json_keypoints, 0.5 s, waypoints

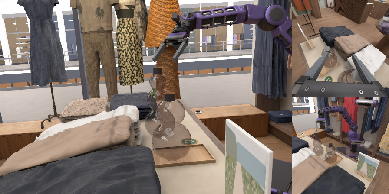R 490 510 341, -7 82 -57, 100 7 -1, 80. Camera -57 1247 401, 65 -73 -22, -75 -65 -6
{"arm": {"points": [498.3, 411.9, 409.3, 440.7, 506.7, 341.5, 540.0, 514.0, 340.7]}}

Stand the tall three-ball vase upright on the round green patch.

{"arm": {"points": [555.7, 354.2, 406.7, 505.1, 452.6, 338.4, 604.7, 452.6, 337.4]}}
